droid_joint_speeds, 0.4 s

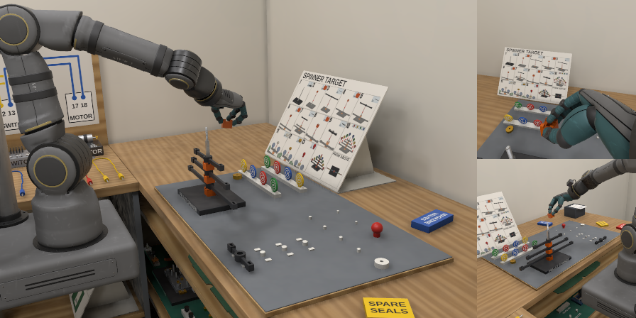R joints 26 -17 11 130 61 41 -26, 440 46 226, 14 62 -77, 97 -22 -1, 11, tips 14 26 104, 19 45 104, 5 54 106. Torso joints 493. Base. Camera -5 -1045 487, 38 88 -29, 91 -41 -4

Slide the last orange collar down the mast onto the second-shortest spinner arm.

[-0.07, -0.08, 0.13, 0.10, 0.14, 0.17, -0.20, 1.00, 0.000, 0.000, 0.000, 0.000, 0.000, 0.000, 0.000, 0.000, 0.000, -0.002, 0.000, 0.000, 0.000]
